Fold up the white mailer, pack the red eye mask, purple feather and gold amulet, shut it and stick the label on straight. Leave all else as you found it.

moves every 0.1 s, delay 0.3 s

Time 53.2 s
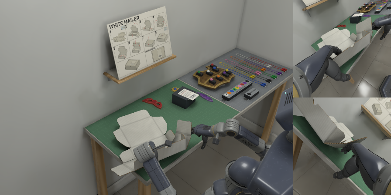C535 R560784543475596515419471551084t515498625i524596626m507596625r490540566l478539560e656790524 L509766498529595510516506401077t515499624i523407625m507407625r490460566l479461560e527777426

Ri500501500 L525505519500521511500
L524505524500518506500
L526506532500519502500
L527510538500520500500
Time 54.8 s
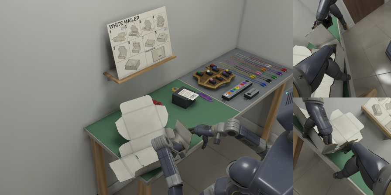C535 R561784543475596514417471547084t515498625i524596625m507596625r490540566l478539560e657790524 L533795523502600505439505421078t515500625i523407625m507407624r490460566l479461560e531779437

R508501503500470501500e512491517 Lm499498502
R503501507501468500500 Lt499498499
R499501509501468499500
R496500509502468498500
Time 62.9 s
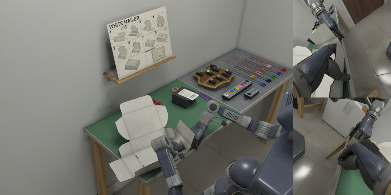C535 R564796546497600497426496433000t516543624i524552625m506551624r490541560l479540554e652770548 L533795523502600506438506422078t515500624i524407625m506407625r490460566l479461560e531780436

R515486504500501500500t498480503i503518503m501519503r500500502l500500502 L501497497498488501500
R521479506500506501500t498461502i502531502m501537502r500498503l500500503 L500484496500485501500
R521478506500515502500t499459500i501535500m500536500r500498503 L500469495500488501500t501500500i500499500m500501500
R518479506499523503500t500473498i498525498m500525498r500499503l500500502 L499459494499494501500i500498500m502510499
R515482506499528504500t501488498i498514497e524511491 L497454495i500498500m502511498e477475510
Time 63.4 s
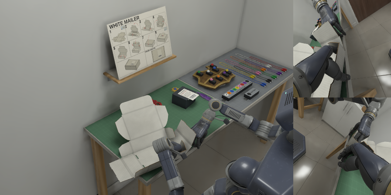C535 R568792548497600497425496434017t514532626i525564628m506563627r490541562l478540556e654770548 L533794522502600507447507415083t514500624i524409625m505395627r490460566l479461560e532781435

R513484507499530504500t501497499 L485462500498507500500m501508499
R513484507499530503500r500501501l501500501 L466481508497518500500
R512483508499530503500 L455496513497524500500m500501500
R512483509498530503500l500499501 L455502514498524501500
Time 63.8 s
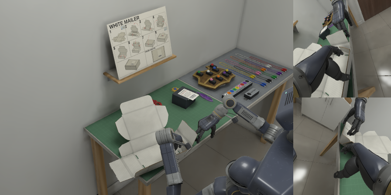C535 R575783551491600499406491466082t514498625i524595626m507595626r490539565l478540558e664774546 L531776521500600506453506412079t515500625i524407625m506405626r490460566l479461560e527776437

R513483510497529503500l500499501 L460510512498520501500
R512483513494527503500 L470526508499513500500
R510483519490523502500 L479539504500508500500
R507484526485517501500 L487540501500504501500
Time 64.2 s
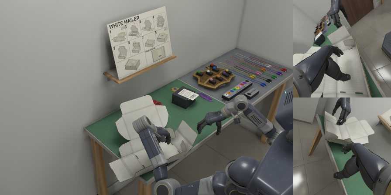C535 R580775555486599502402486511083t515498624i524596625m507595626r490540566l478539559e670779541 L512774527501600502426502433078t515500624i524407625m506406626r490460566l479461560e517759447

R505485533480512501500 L493533500
R505484539475510502500e496478520 L498525500
R504485537476508502500 L500516500
R503491521486505501500 L501508499
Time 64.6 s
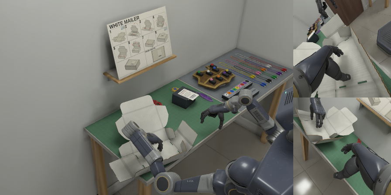C535 R584768564482598488411489544083t515498624i524596625m507595626r490540566l478539560e669777543 L504790529502600501419502441078t515500624i524407625m506406625r490460566l479461560e518756453

R501497505 Lt499499500
hold
hold
hold
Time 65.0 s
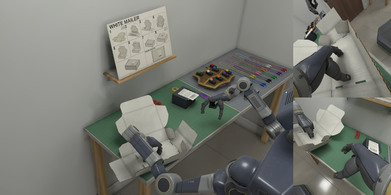C535 R586763576477590464416501554083t515498624i524596625m507596626r490540566l478539560e668769550 L504794529501600501419501441079t515501624i524407625m506407625r490460566l479461560e519758453

Lt499498500
hold
R500500498
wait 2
L508504499500498499500
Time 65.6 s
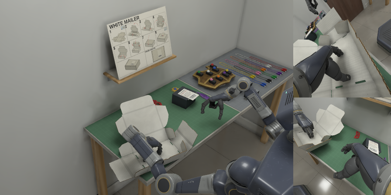C535 R586763576477591464416500554083t515498624i524596625m507596626r490540566l478539560e668769550 L503794529501600501419501441078t515501624i524407625m506407625r490460566l479461560e519758453

L515504499500496499500t499497501m500500501
L519504499500495500500e504514489
L519504499499494500500t502495501
L520504499499494499500t503495501m500497501
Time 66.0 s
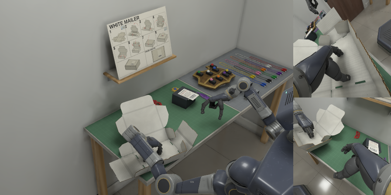C535 R586763576477591464416500554083t515498624i524596625m507596626r490540566l478539560e668769550 L504794529501600501420502440079t514502624i524407625m506408625r490460566l479461560e519759452

R500500500 L519505499499494499500m501497501
L519505499499495499500t503496501
L520505499499495499500t504496501m501496501
L520505500500494499500m501496500
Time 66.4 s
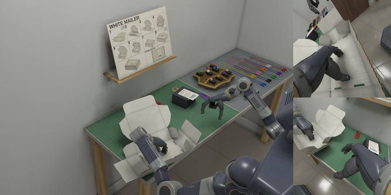C535 R586763575477591464416500554083t515498624i524596625m507596626r490540566l478539560e668769550 L512794529500600502425501434077t513501624i524407625m506409625r490460566l479461560e521765448

L520505500500494499500t505495500
L520505499499495499500m500496500
L519505499499495499500
L513504499t505494501
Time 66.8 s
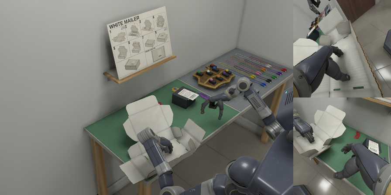C535 R585763576477591464416500554083t515498624i524596625m507596626r490540566l478539560e668769550 L519794529500600502431502428078t513501625i524407625m507408626r490460566l479461560e524770445

hold
hold
hold
R499499501500500501500 L502505498500499499500m500499501
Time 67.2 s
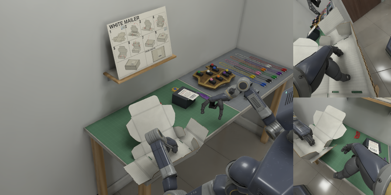C535 R586763576477591464416500554083t515498624i524596625m507596626r490540566l478539560e668769550 L526794530500600502436501424078t515500624i524407625m506405625r490460566l479461560e526773444

R495498506499502502500
R488495514497507503500e487499501
R479493523494511505500e477498501 Lm501500500
R472494530492514507500e471497501
R466497533490516507500e466497499
